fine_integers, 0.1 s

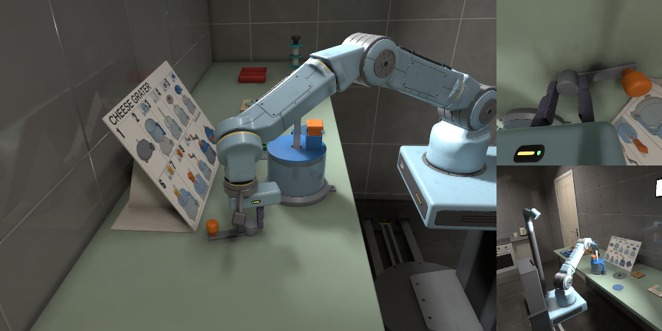R 622 378 22, 0 0 -100, 96 29 0, 30. Base. Camera 530 1034 536, 10 -87 -49, -99 -9 -4
62236,37768,2191,-18755,-25180,39,3031,0,0,0

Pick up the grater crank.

62237,37768,2642,-18760,-25190,29,2077,-3,18,0
